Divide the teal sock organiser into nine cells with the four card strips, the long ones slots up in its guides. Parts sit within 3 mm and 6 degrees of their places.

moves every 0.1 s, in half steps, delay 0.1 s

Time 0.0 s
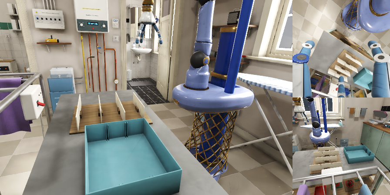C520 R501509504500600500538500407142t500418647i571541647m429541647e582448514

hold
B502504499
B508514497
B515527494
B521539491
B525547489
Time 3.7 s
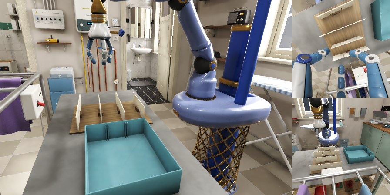C520 R451529437501600501443501418052t500460647i527516647m473516647e531465449

R449536465498538501500t500507498i487492496m513492496
R449540465498538501500t500504500i499500500m501500500
R452546466499538503500t500503501i503502501m497502501
R456550468499538503500t500502501
R459554473500538500500
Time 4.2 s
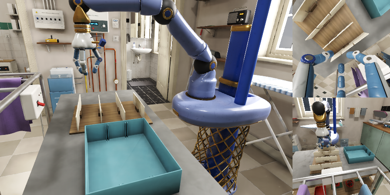C520 R438539427501600500418501443039t500469646i522513646m478513646e517479443

R463560477500536500500
R474564483498530501500
R483560487499520503500
R491544493499510503500
R496526498
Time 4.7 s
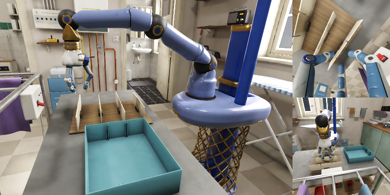C520 R430553422501600500405501468042t500471646i525515646m475515646e509493440

R500512500
hold
hold
hold
hold
R497508502t500502500i498499500m502499500
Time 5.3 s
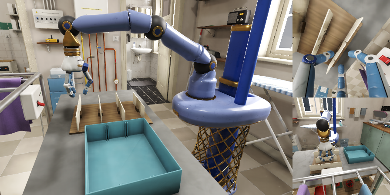C520 R429559421500600500404500470042t500471646i525515646m475515646e509494439

R494520506t500504500i496497500m504498500
R489538509t500504500
R487550510500502500500t500504500i496497500m504497500
R491554508t500504500i496498500m504497500
R498550504t500504500i496498500m504497500
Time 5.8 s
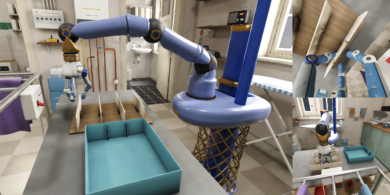C520 R427566423500600500404500471033t500475646i521512646m479512646e507497440

R501536502t500504500i496498500m504498500
R503524501t500504500i496498500m504498500
Rt500504500i496498500m504498500
Rt500504500i496498500m504498500
Rt500504500i496497500m504498500
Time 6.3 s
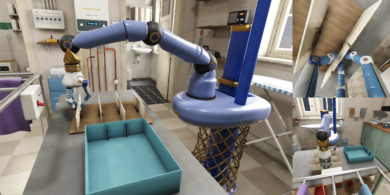C520 R427575423500600500404500471021t500481646i516509647m484509647e506499439

R500500500t500504500i496497500m504497500
Rt500504500i496497500m504497500
Rt500504500i495498500m505497500
Rt500504500i495498500m505498500
Rt500499500i495497500m505497500
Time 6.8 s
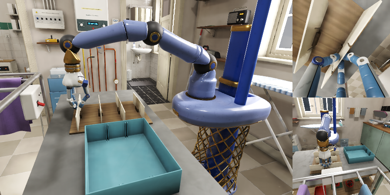C520 R427575423500600500404500471008t500487646i510506647m490506647e506499439

Rt500501500i498498499m502498499
Rt500508496i491494494m509494494
Rt500516491i482490486m518490486
Rt500520488i477487481m523487481
Ri478487482m522487482
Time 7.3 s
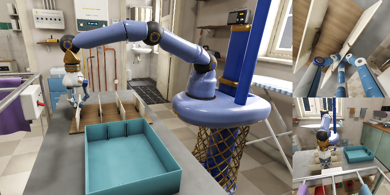C520 R427575423500600500404500471000t500489646i506504646m494504646e506499439

Rt500518490i479487483
R500496500
R500486500
R500470500
R503444498
R508424490e511482496
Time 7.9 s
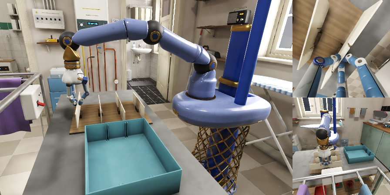C520 R427570423500600500404500471000t500490646i505503645m495503646e506498439

R523420468
R539432444
R552452427500498500500
R561472418
R565486409501498497500
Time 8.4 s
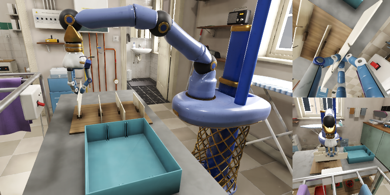C520 R436554410499600500404499471000t500490646i505503645m495503646e513490435

R565494406
R566500408
R567500409500498500500
R566498408
R566500408
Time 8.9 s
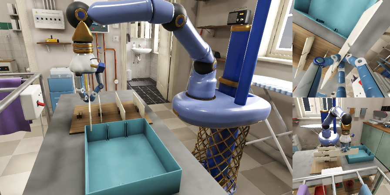C520 R453553386499600500405500469000t500490646i505503645m495503646e525485424

R565500409
R565500409499498498500
R564502411
R561504415
R552510427
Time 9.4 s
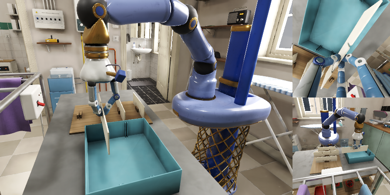C520 R470553361500600500405500468000t500490646i505503645m495503646e532487414

R539514444
R522516466
R511514484
R504510495
R502506499
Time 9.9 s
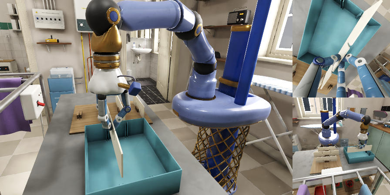C520 R478556351500600500405500468000t500490646i505503645m495503646e535492409

hold
hold
hold
R498502501499500498500
R497506499496500498500
R497506499496500498500
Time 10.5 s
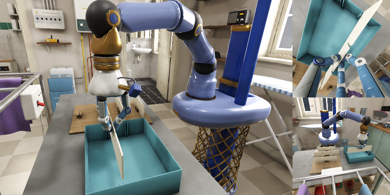C520 R478558351501600499405500468000t500490646i505503645m495503646e535492409

R497504499496500498500
R498508501e502500496
R498510501
R499510503
R498508504
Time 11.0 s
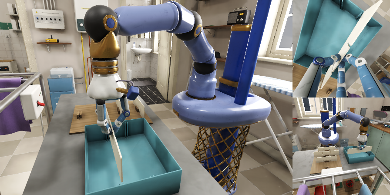C520 R477560351502600497405501468000t500490646i505503645m495503646e535492408

R499506503501500502500
R502506499
R502508499504500502500m521487483
R501508497505500501500
hold
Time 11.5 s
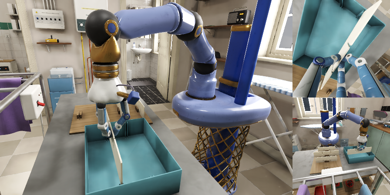C520 R477562351501600499405500468000t500490646i505503645m495503646e535493408

hold
hold
hold
R500510500
R501520502
R501534502
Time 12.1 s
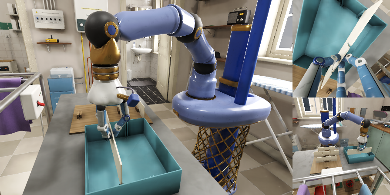C520 R477563351501600500405501468000t500490646i505503645m495503646e535494407

R500542500
R500544500
R500538500
R500528500
R500518500
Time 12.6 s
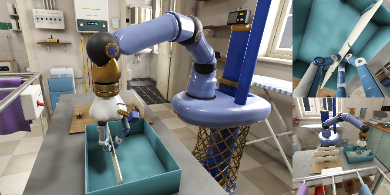C520 R477573351501600500405501468000t500490646i505503645m495503646e535497406

R500508500
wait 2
R500500500t500514492i483490488m517490488
R500502500t500505498i494496497m506496497
Rt500499500i501500500m499500500
Rt500499500i501500500m499500500
R501500502t500499499i501501499m499501499
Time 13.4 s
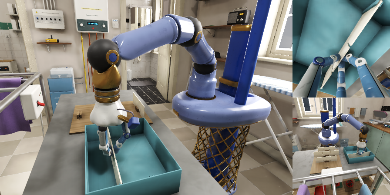C520 R477576351501600500405501468002t500489646i506504646m494504646e535497405

R501496502t500498499i502501499m498501499
R500486500t500494500i506503500m494503500
R500472500t500488500i513507500m487507500
R500450504t500488501i514507501m486507501
R498434513t500493501m490505501
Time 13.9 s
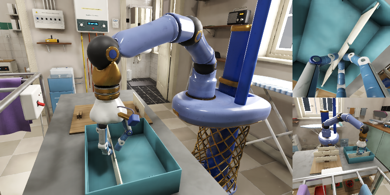C520 R477573351501600500405501468016t500481646i513508646m487508646e535496406

R496438537
R494454561
R492474586500500500500
R491490603
R491496610e520442546
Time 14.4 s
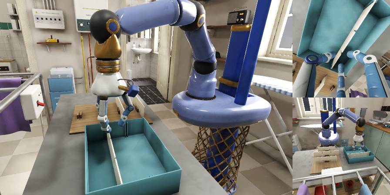C520 R476560363500600499405500469036t500474647i523513647m478513647e538483413

R490498613503502501500
R489500611
R487500612
R489498611
R489498611500502500500
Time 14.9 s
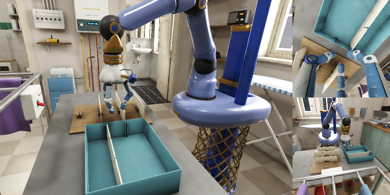C520 R474560392500600500405500469036t500474647i523513647m478513647e542469427

R489498611
R489500611502502499500
R490502608
R490504601
R491512584
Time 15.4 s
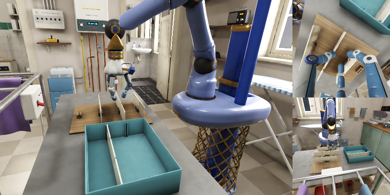C520 R471560422500600499404500470036t500474647i523513647m478513647e542462439

R494520564
R496524537
R498520517501502502500
R500512504
hold
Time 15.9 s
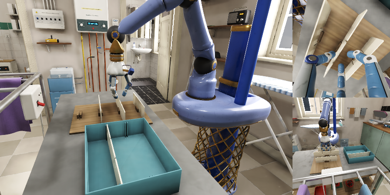C520 R470565436500600500404500471036t500474647i523513647m478513647e540462444

hold
hold
hold
R500508500t500504500i498499500m503499500
R500518500t500506500i496498500m505498500
R500532500t500506500i496498500e488512484
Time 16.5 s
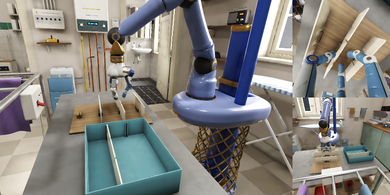C520 R470567436500600500404500471033t500476647i522512647m479512647e539462444

R500538500t500506500i496498500m504497500
R502532499t500506500i496498500m504497500
R503520501t500506500i496498500m504497500
R503508501t500506500i496497500m505497500
Rt500506500i496497500m505497500
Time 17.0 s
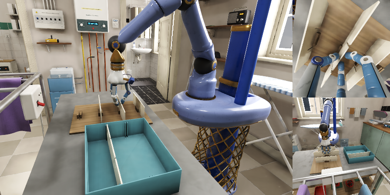C520 R470574436500600500404500471017t500486647i516509647m485508647e537464441

Rt500506500i495497500m505497500
Rt500506500i495498500m505497500
R500500500t500501499i495498500m506497500
Ri499499499m506496499
Rt500505498i498498499m503497498
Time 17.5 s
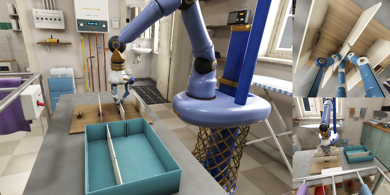C520 R470574436500600500404500471006t500490648i510507647m491506648e537464441

Rt500513495i490493494m510493493
Rt500520490i482489488m518488486
Rt500523486i478486483m523484481
Ri480486484m521484482
Ri481486485
hold
Rm520484483
R500496500
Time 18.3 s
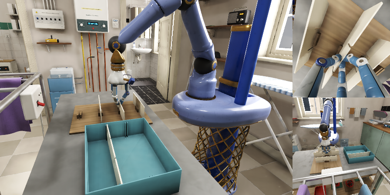C520 R470574436500600500404500471000t500492647i506506645m495506646e537464441

R500486500
R500472500
R501448497
R503428489
R510424466
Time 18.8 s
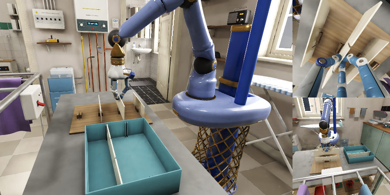C520 R470566436499600500404499471000t500493647i506506645m495506646e539462442

R518434443
R525452420502498499500t500522486m519484484
R529470407
R529486399
R530496397
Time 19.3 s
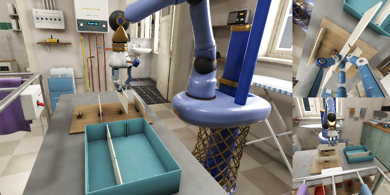C520 R476553417499600501404500470000t500493647i506506645m495506646e547459441

R531500396499498498500
R531500396
R531500396i482486486m518483484
R531500396e508524451
R531500396498498501500
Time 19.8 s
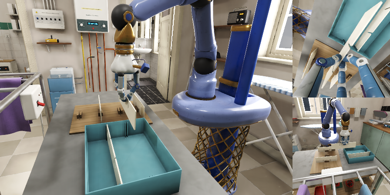C520 R483553392500600501405500470000t500493647i506506645m495506646e549463431

R532502397
R530502401
R527504408
R523510421t499523485i483485486m517483485
R518516440499498498500
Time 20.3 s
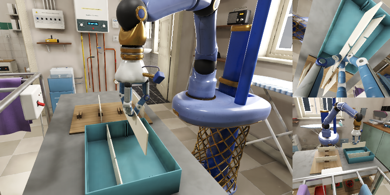C520 R491553363500600501405500469000t500493647i506506645m495505646e550472418

R510518466
R503516485
R501510495
R501504497498500501500
hold
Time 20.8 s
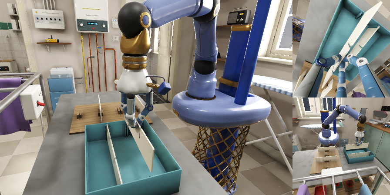C520 R493557356500600500405500468000t500493647i506506645m495505646e548477413

hold
R501502502499500498500
R501502502498502497500
R501502502497502495500
R501502502
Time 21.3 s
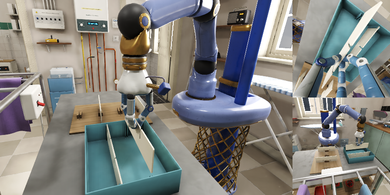C520 R493558356502600499405501469000t500493647i506506645m495505646e548477413

R501502502498500497500t499524484m516482485
hold
R500504500
R500510500
R499510503t499524484i484486487m516482486
